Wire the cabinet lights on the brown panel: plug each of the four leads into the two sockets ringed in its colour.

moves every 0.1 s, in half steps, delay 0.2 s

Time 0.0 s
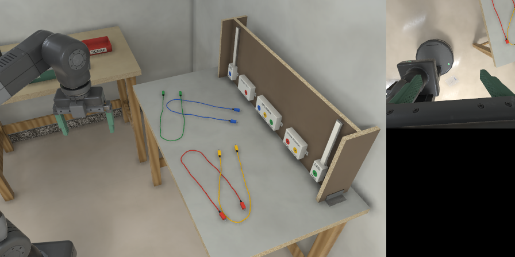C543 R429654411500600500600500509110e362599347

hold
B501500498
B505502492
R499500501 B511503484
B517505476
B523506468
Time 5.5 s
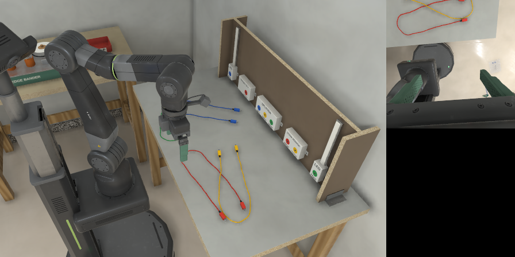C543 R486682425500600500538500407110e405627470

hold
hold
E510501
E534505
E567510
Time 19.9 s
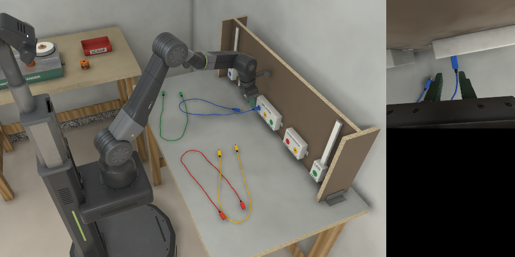C543 R565747557523597505523500403030e477652517

R455526549501558498500
R470520533500538500500
R483512515500520500500
hold
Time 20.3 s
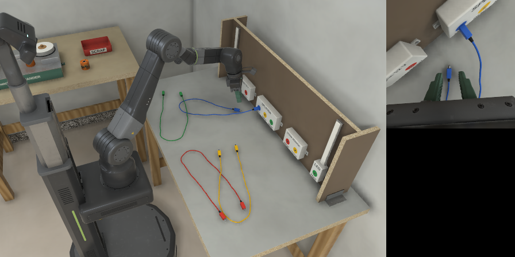C543 R553751570523597494475500403030e471654526

hold
hold
R501522498500502500500
R501546498500504500500
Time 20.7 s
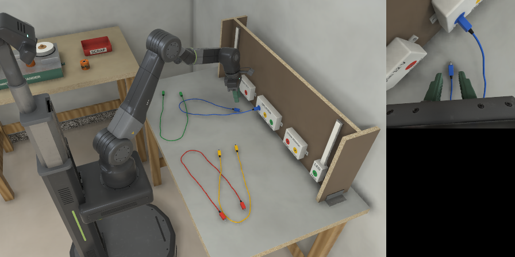C543 R553751570523597493472500404030e470654527

R499560497500504500500
R499560497
R499550497502502501500
R498538499
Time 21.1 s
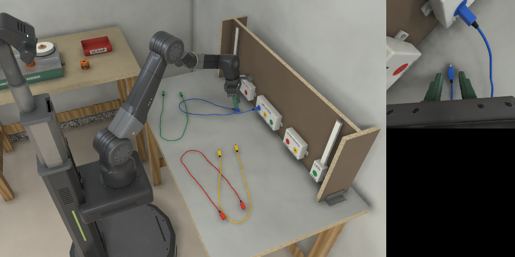C543 R553763570523597492470500405030e474659530

R499520497
hold
R499498497
R498498499500500500470
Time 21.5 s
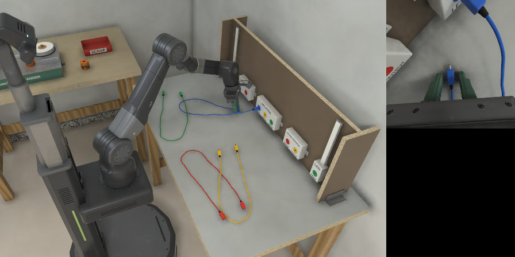C543 R553769570523597493469500405030e475661532

hold
hold
R499498497
hold
hold
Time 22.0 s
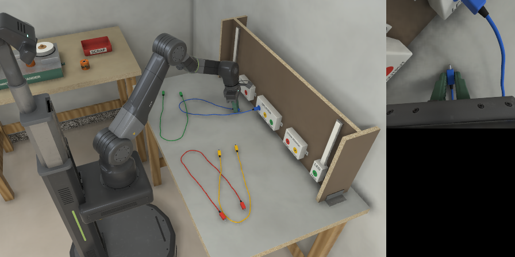C543 R553769570523597493469500405012e475661532

R499496497
R499480497
R499462497
R498444499
R498434499
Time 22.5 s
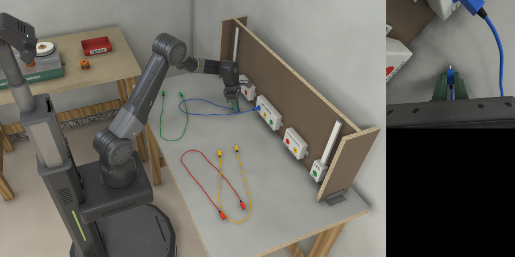C543 R553767570523597492469500405012e475660531

R500436500
R499452497
R499472497
hold
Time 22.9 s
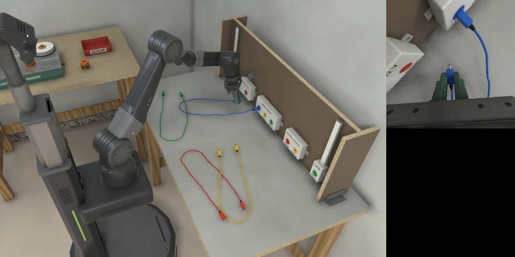C543 R553753570523597493469500405012e471655527

hold
hold
R492492516500494500500
R481482538500484500500
R467474562500474500500
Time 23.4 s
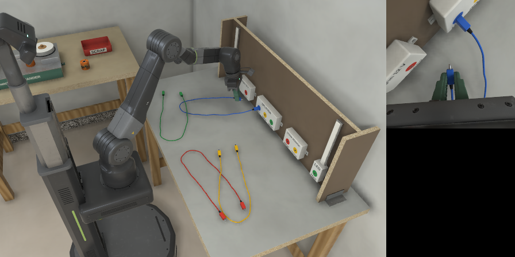C543 R553751570523597493469500405012e470655528

R458470580500468500500
R453474593500464500500
R450480601502460501500
R448492604502458501500
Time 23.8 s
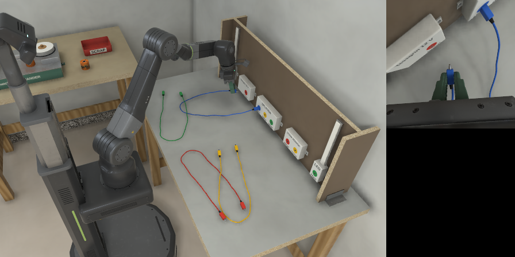C543 R545746586524597497490499401012e465655533

R449504602500458500500
R459518598500462500500
R476528589502466501500
R503534570502476501500
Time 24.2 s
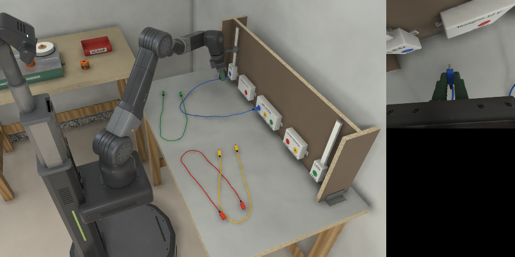C543 R535745606523597503517499402012e461659540

R525532551502486501500
R535524531502492501500
R532516517
R519506505
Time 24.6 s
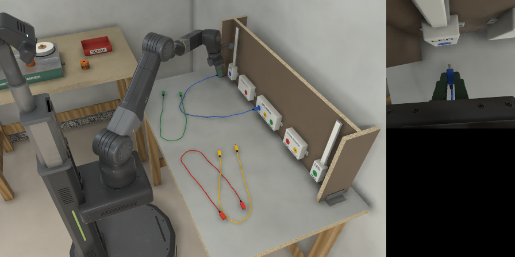C543 R535753623521597508536500407012e465673551

hold
hold
R499498497
hold
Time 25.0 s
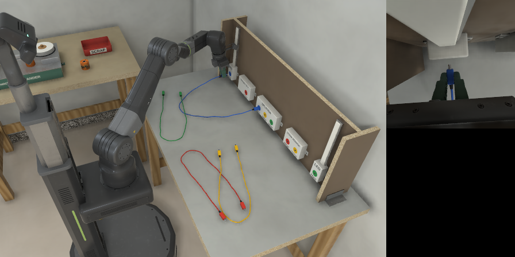C543 R539754625521597509537500407012e467675553

R501498498
R505496498
R507496498
R508498501
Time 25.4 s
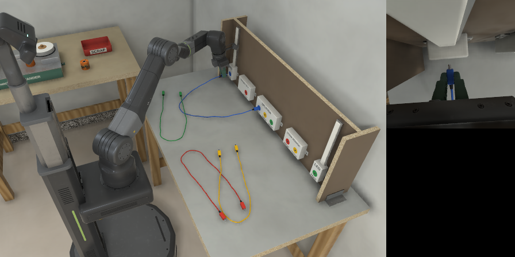C543 R539754625522597509537500407012e467676553

R508498501
R508498501
R508496501
R508498501
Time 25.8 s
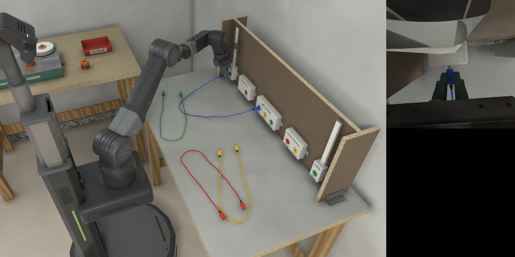C543 R542754626521597509537500407012e468678553

R508500501
R508500501
R511500504501500498500
R513500505
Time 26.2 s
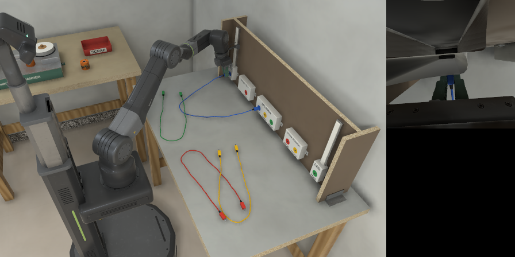C543 R543754626521597508537500407012e469680554

R515500506
R517500507
R516500504
R517500505
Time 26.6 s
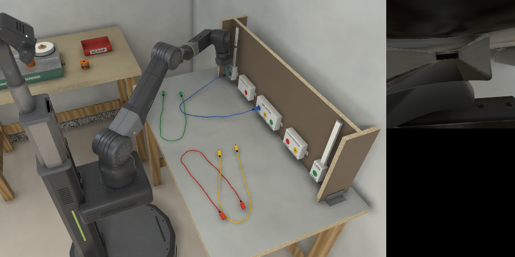C543 R544754627521598508537499407012e471683555

hold
R517500507
R513500505
R511500504
R507500503
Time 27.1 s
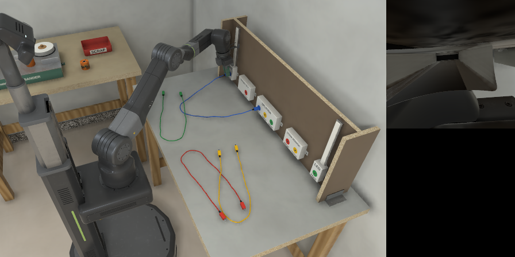C543 R544754627520598507537499407012e471684556

R504500501
R501500498
R499500497
hold
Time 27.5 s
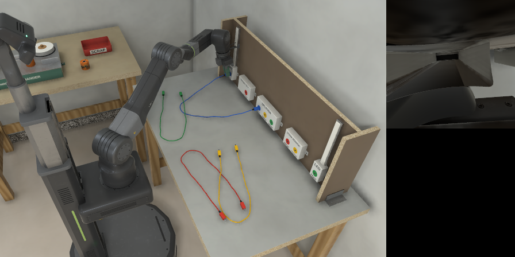C543 R544754627521597508537500407012e471682555

hold
R499498497
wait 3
R499498497500500500518
hold
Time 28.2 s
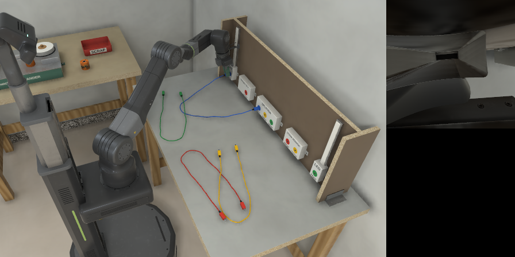C543 R544754627522597509537500407012e470681554

hold
hold
R497496497
R488482493
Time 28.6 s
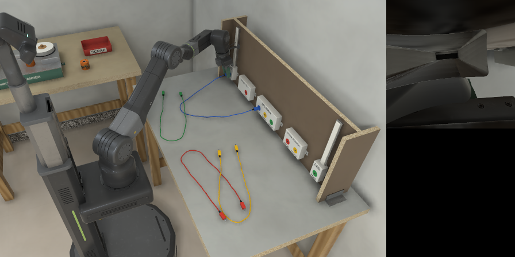C543 R544754627522597509537500407030e470681555

R475464486
R474456457500490500500
R482460426500480500500
R493466398500472500500
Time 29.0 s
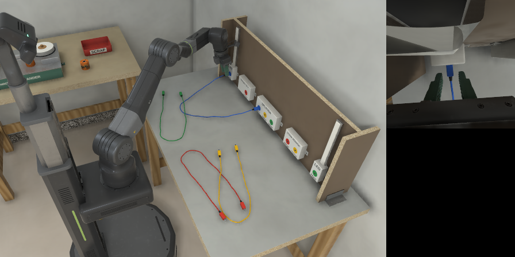C543 R540749623522597509540500408030e467672550

R500474384500466500500
R506478376500464500500
R504480375500464500500
R504484375500462500500
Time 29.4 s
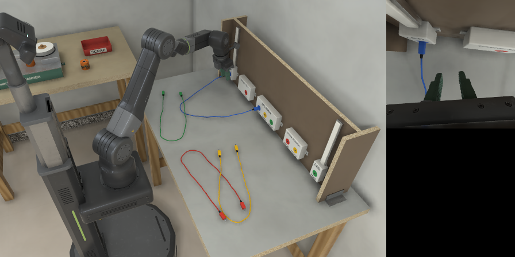C543 R540743599519597515561500421030e464654532

R505490373500462500500
R505496373497462501500
R504502375497462501500
R506506376500462500500
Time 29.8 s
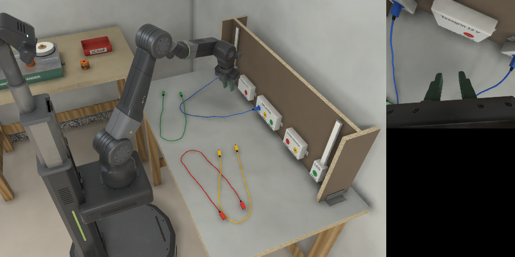C543 R542741571514597520581500441030e462644515

R507510374500462500500
R505514373498462499500
R504516375498462499500
R505518377500462500500
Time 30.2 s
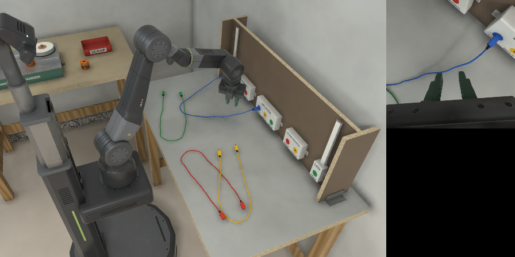C543 R543743547509597523593500464030e463640505

R505522377500462500500
R503522383498466499500
R503520394498468499500
R502518417498474499500
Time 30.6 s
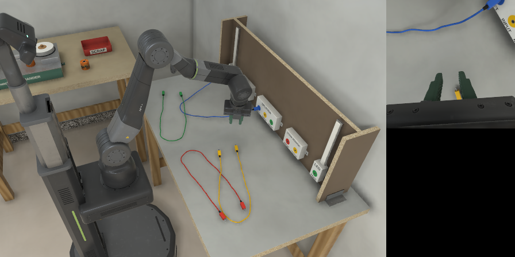C543 R545747520502597525600500491030e466639494

R501514442500482500500
R499506470499490502500
R498500488
R498498499498500499500
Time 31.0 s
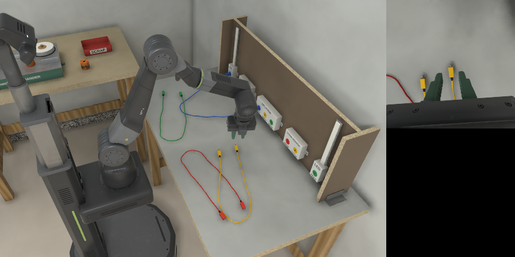C543 R546751504498597525600500508030e471640488

hold
hold
hold
hold
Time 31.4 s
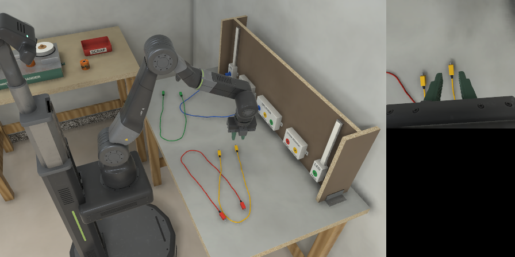C543 R546751503498597524600500509030e471640487

R499500502
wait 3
R497522501
R497548501
R497560501
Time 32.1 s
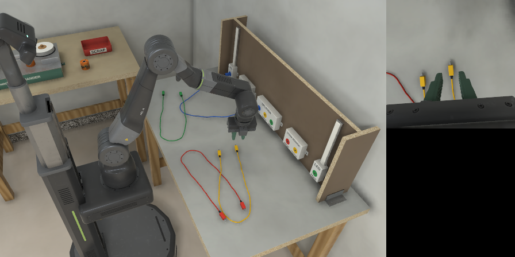C543 R546752504498597524600500509030e472641488

R498560499
R498550499
R498538499
R497520501
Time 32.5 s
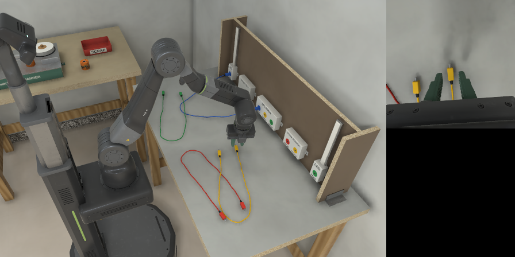C543 R546765504497597524600500509030e479645489

hold
hold
R498498499500500500470
hold
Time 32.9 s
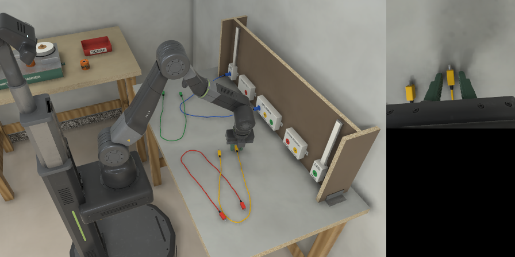C543 R546769504498597524600500509030e480646490

hold
hold
hold
hold
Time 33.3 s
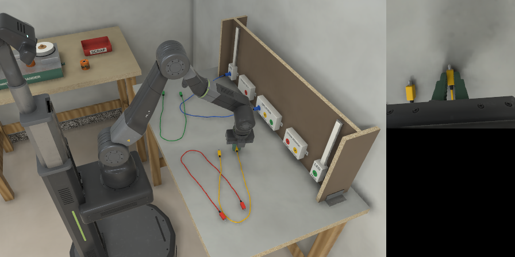C543 R546769504497597524600500509012e481646490

R500496500
R500482500
R498464499
R497444501
R497432501
R498438499
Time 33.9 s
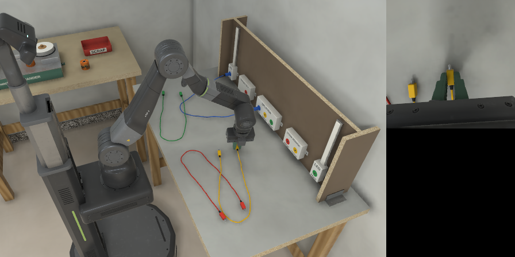C543 R546765504498597524600500509012e478645489

R498452499
R500474500
hold
hold
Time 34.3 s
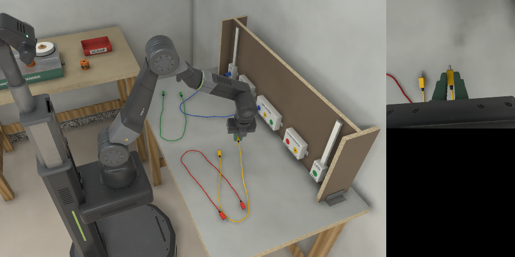C543 R546751504498597524600500509012e471640488

hold
R513490490500514500500
R530480479500530500500
R547474467501548498500
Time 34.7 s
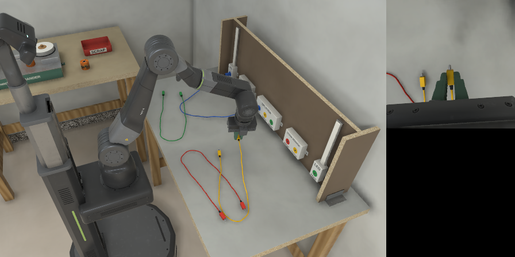C543 R546751504497597524600501509012e471640488

R562472458499562497500
R573474451498572499500
R578480449500576500500
R579494447500578500500
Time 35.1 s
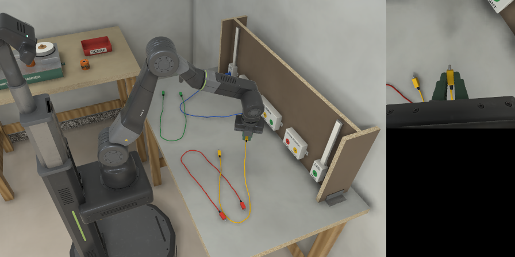C543 R558745496508597522595500468012e474642484

R579506447498578499500
R579520458498570499500
R576528470501558498500
R570532487501540498500
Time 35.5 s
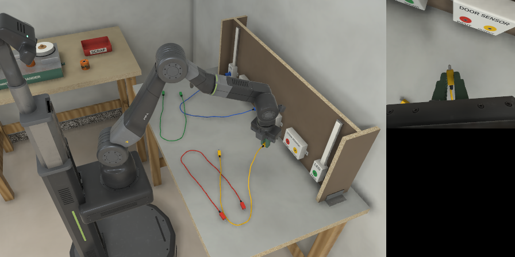C543 R577745485518597514561500421012e484648483

R562528501499524497500
R549522511498512499500
R536516512500504500500
R519508507
